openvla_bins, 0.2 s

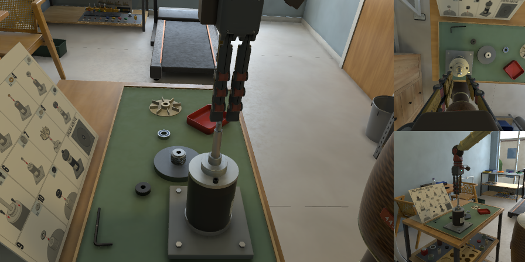R 41 -47 546, -7 81 58, -14 -58 80, 36. Base. Camera 568, 6 -82 -57

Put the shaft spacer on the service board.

127 143 139 128 128 128 69 128 128 128
